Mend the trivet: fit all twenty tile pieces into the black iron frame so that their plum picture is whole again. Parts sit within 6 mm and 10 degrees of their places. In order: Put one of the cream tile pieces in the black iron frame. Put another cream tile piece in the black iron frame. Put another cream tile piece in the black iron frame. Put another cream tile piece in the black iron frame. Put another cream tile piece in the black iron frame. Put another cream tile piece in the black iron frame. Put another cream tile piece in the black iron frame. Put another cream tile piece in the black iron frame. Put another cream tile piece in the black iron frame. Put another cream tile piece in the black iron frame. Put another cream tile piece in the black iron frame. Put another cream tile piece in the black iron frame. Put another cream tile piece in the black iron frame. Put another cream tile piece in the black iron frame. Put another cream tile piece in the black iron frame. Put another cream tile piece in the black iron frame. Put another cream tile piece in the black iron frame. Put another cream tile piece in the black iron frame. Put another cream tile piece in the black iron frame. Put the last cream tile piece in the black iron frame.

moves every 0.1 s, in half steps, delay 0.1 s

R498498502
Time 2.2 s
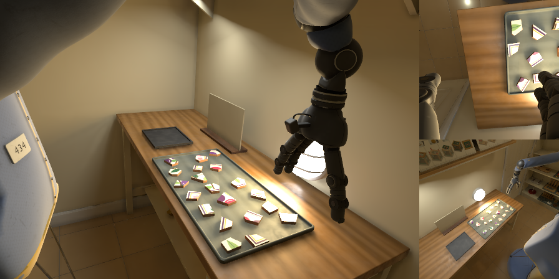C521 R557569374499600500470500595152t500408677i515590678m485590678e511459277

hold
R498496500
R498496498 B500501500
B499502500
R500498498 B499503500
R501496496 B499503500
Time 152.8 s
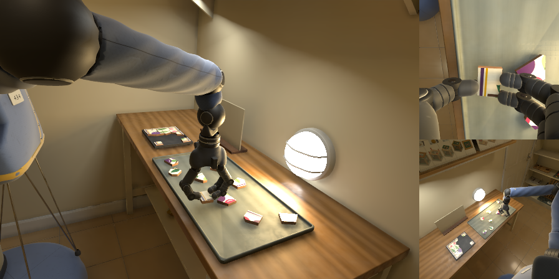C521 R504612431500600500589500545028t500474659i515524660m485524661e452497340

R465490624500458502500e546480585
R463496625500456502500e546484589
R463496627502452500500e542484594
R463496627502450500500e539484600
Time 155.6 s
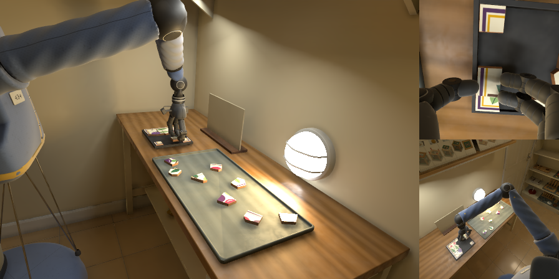C521 R470617551500600500454500589028t500474659i515524660m485524661e468488450

R500508500
R502504498
R502502498
hold
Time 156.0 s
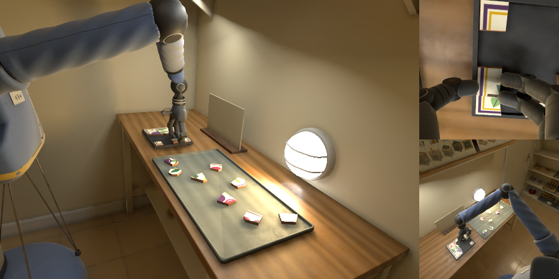C521 R471619551500600500454500589028t500474659i515524660m485524660e469489450

R500498502
hold
hold
R498496500t500504498i500498499m500496498
Rt500501500i500499500m500499500
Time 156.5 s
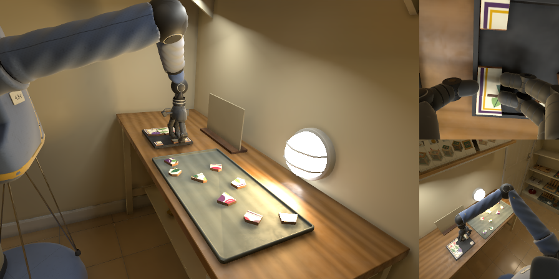C521 R471619551500600500454500589028t500474659i515524660m485524660e469489450

R498494502t500499500i500501500m500501500
R498492502t500498500i500502500m500502500
R498476502t500496500i500504500m500504500
R503458495t500495500i500506500m500506500e491474492
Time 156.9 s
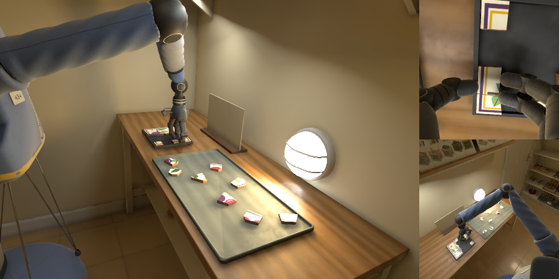C521 R471618551500600500454500589030t500472659i515525660m485525660e469489450

R523454466500504500500
R546462434500506500500
R563478410500508500500
R571490400498510500500e511496414
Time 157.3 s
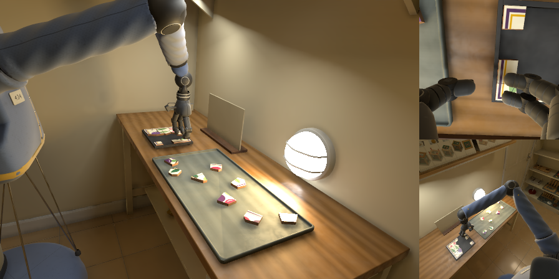C521 R478610541500600501456499590040t500468659i515531660m485531660e468484441

R574496396498512500500e509498414
R574496396498512500500e507502414
R574498396500512500500e507508416
R574498396498512500500e504508419
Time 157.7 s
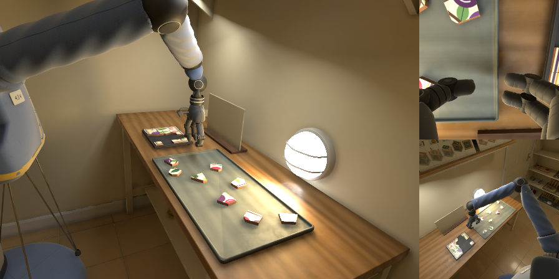C521 R494609519500600500464500593040t500468659i515531660m485531660e470483422

R574498396498512500500e501508423
R574498396498514500500e498508426
R574498396498514498500e496510430
R574496394498514498500e495510434
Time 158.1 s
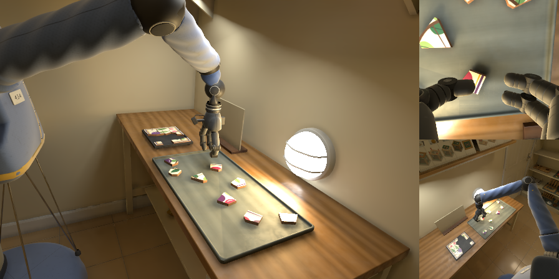C521 R511610496499600500474499596040t500468659i515531660m485531660e470484404

R572496394498514500500e496514440
R574496396498514500500e494512446
R574498396498514498500e495512452
R574496396498514498500e494512456
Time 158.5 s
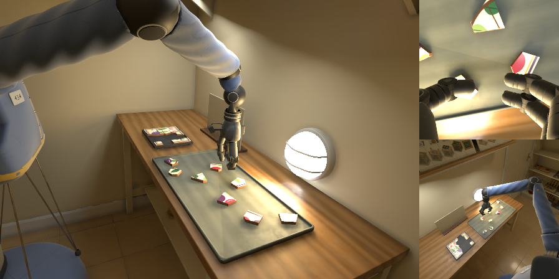C521 R527610473499600500484500599040t500468659i515531660m485531660e469486390

R574496396498512498500e496516460
R573498398498512498500e502534460
R574496396498512500500e505544462
R574498394498512500500e503536472
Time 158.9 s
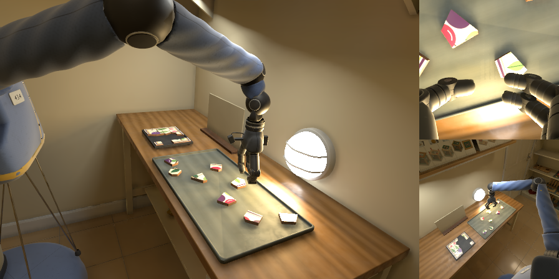C521 R543610451500600500493500600040t500468659i515531660m485531660e467489379

R574498396498512498500e503522486
R571498398498512498500
R568500403498510498500
R560508414498508498500
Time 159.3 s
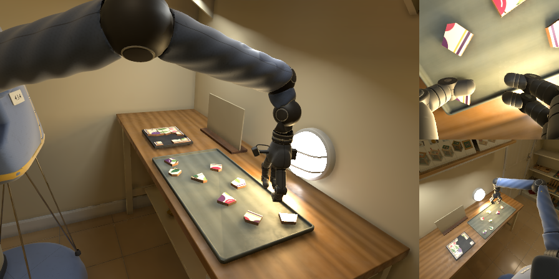C521 R560610429499600501502499600040t500468659i515531660m485531660e468494374

R543520437
R523526464498504500500
R509516487
hold
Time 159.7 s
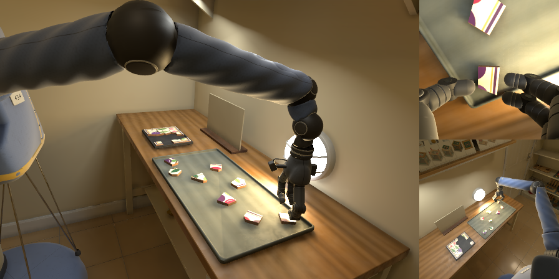C521 R568615417499600501505500600040t500468659i515531660m485531660e469500375

hold
R498494502
R500498502
R500510502
